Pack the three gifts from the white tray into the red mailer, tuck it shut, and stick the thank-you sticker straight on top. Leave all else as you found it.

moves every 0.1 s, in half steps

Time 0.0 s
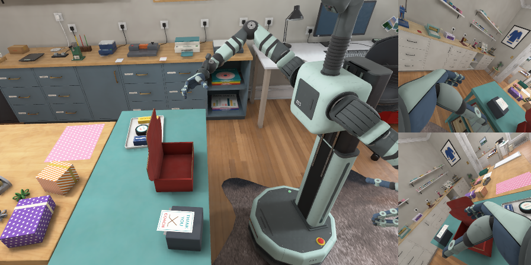C537 R491620488517514402402516486081t513490603i518589604m503590605r489590602e562583570 L599622343410527533529482594081t513510603i518411604m503411605r489410602e681652380

R502502500 L502502500
hold
Ri501500500r500491501
Rm501500500r500464495
Ri502500500m502500500r502446473
Rr502457456
Rr502481461
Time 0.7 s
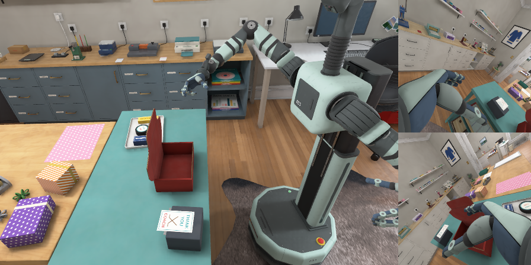C537 R491620487517514402402516486081t513490603i520589604m505590605r491536577e562583570 L599623343410527533529482594081t513510603i518411604m503411605r489410602e681652380

Rr501497479
hold
R501500502r500500497
R501492502
R501478502
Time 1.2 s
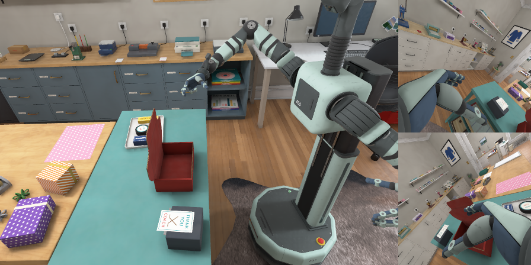C537 R491620488517514402402516486081t513489603i520589604m505590605r492534556e563583570 L599623343410527533529482594081t513510603i518411604m503411605r489410602e681652380

R504468501
R504464501
R502474500
hold
hold
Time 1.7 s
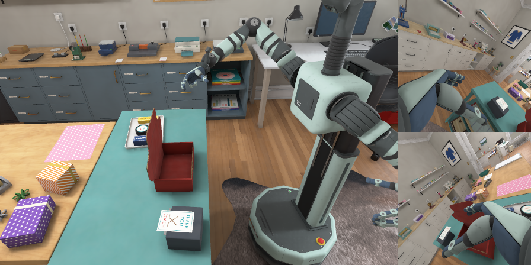C537 R492613487517514402402516485081t513489603i520589604m505590605r492534555e565580570 L599623343410527533529482594081t513510603i518411604m503411605r489410602e681652380

L501500502
hold
hold
R505502503
hold
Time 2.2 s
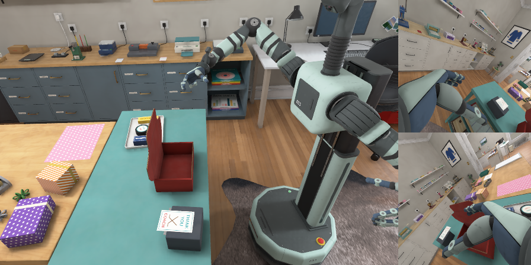C537 R492613488517514402402516485081t513489603i520589604m505590605r492534555e565580570 L599622343410527533529482594081t513510603i518411604m503411605r489410602e681652380

hold
hold
B504498502
B514493508
B527486517
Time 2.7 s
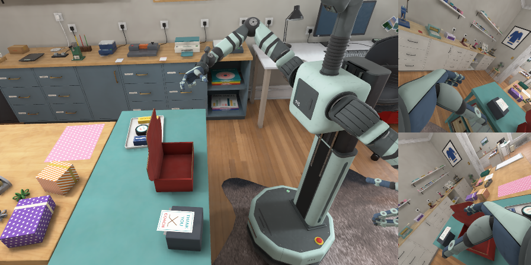C537 R489612486518515403403515484081t513489603i520589604m505590605r492534555e562580570 L599622343409527532528482594081t513510603i518411604m503411605r489410602e679652381

B539479524
B547475529
B552473531
B552473531
B547476528
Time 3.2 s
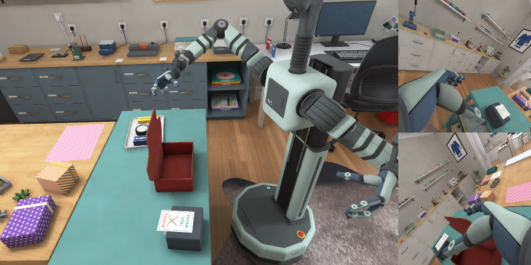C537 R458613479529514405405516473081t513489603i520589604m505590605r492534555e526580569 L583622348406528522517482597081t513510603i518411604m503411605r489410602e662652393

B538480524
B527486517
B514493509
hold
hold
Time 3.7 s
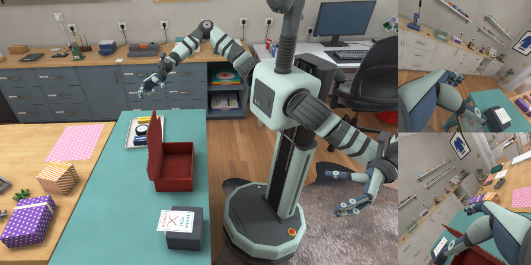C537 R449613474533514407406516469081t513489603i520589604m505590605r492534555e508580568 L579622349405527518513482598081t513510603i518411604m503411605r489410602e654652399

hold
hold
hold
hold
hold
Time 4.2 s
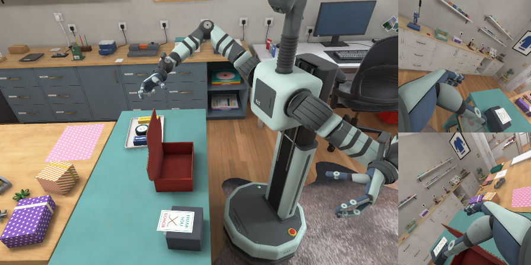C537 R449613474533514407406516469081t513489603i520589604m505590605r492534555e508580567 L579622349405527518513482598081t513510603i518411604m503411605r489410602e654652399

hold
hold
R497510512507494505500t500501500i500497501m500499500 L491506505498504499500t500499500i500501500m500501500r500501500
R490522524515486511500t500504501i500493501m500496500 L481508509497506497500t500496501i500504501m500504500r500504500e505490498
R486528531521482516500t500507501i500490501m500493500 L475510511496508494500t500493501i500507501m500508500r500508500e509484500
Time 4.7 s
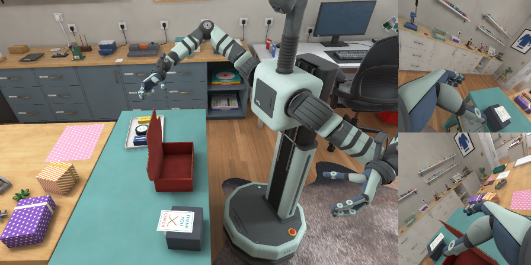C537 R448616477538523410408514464081t513492604i520583606m505587605r492534555e507580567 L576623350406529520516483597081t513508604i518414605m503413605r489413602e654652399

R485532535524478519500t500509501i500490500m500490500 L477510512496508494500t500491501i500509501m500510500r500510500e507484499
R486532537524478519500t500510501i500496500m500489500 L476510509497510497500t500490500i500510500m500511500r500510500e502490495
R487532536524478519500t500505500i500496500m500495500 L474512510497510497500t500489500i500510500m500511500r500510500e497492488
R487532536524478519500t500504500i500496500m500495500 L471512511495510496500t500489500i500510500m500511500r500511500
R487532536524476519500t500504500m500496500 L468512512494512493500t500489500i500511500m500511500r500511500
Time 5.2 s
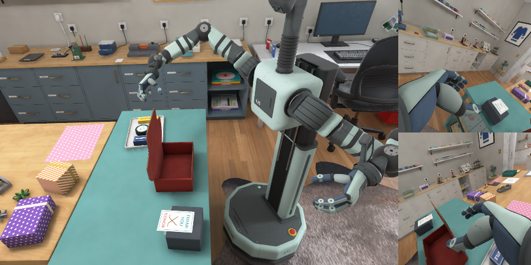C537 R444625487548550428415507448060t513502605i520574605m505576605r492534555e504581562 L569626353410534527524486596049t513492605i518430606m503430605r490429602e654650397

R487534536524478519500i500499500m500498500 L468514514494512493500t500497500i500504500m500504500r500506500
R487534534526478520500t500514500i500494500m500493499r500500498 L468514514496512494500t500490499i500504499m500502499r500505500
R487532534526478520500t500501500i501500500m500499500r500500501 L468514514496512494500t500501500i500502500m500501500r500501500
R487534534524478519500t500505500i500497500m500497500r500501500 L468514514496512494500t500498500i500505500m500505500r500504500
R487534534524478519500t500495500i500503500m500503501r500500501 L468514514493512495500t500498500
